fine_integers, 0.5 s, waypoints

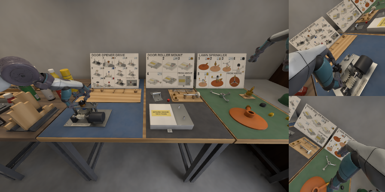R 683 -629 304, 0 0 -100, 100 0 0, 119, tips 21 -14 152, 30 130 154, 6 130 155. L 709 307 99, 2 -4 -100, -87 50 -4, 18, tips 24 -31 133, 25 -84 136, 9 -54 84. Base. Head -5 34. Camera 264 -7 431, 82 -7 -57, -8 -100 0
68285,-62902,30430,22210,22217,-3,11900,2138,-1359,15191,2993,12958,15361,579,13026,15452,70929,30711,9875,15708,-27172,687,1809,2402,-3079,13349,2531,-8433,13576,851,-5424,8382,0,0,0,-790,6013

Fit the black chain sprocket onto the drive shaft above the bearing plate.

68306,-62882,30421,22209,22217,-4,11900,2125,-1353,15192,2996,12954,15362,572,13023,15453,70914,30704,9506,15708,-27172,684,1637,2398,-3184,13341,2531,-8336,13574,849,-5422,8392,-9,4,-3,-817,6005
